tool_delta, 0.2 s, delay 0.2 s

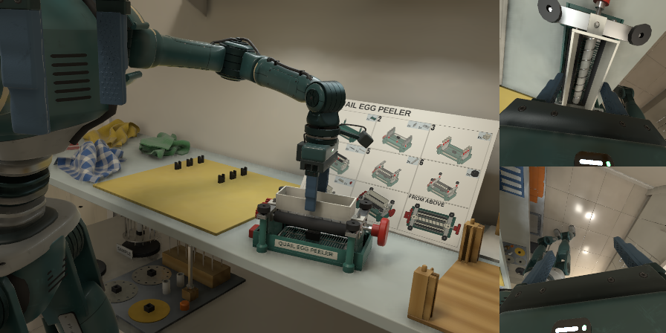R -123 61 358, 0 100 0, -16 0 -99, 110. L 150 344 943, -1 100 -1, -40 -1 -92, 70. Base. Camera 1304, 1 28 96, 100 -4 0

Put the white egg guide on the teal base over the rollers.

R500500500 L500500453 B500500500
